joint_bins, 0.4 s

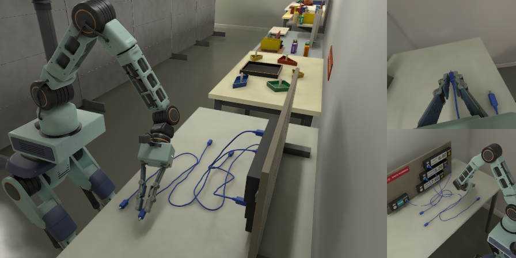R joints 7 37 15 118 100 -62 150, 489 -179 78, 13 -78 -61, -99 -16 -1, 14. Torso joints 303. Base. Camera 845 -712 666, -32 82 -48, 93 38 2

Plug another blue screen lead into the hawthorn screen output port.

144 89 130 146 100 169 87 14 128 128 128 128
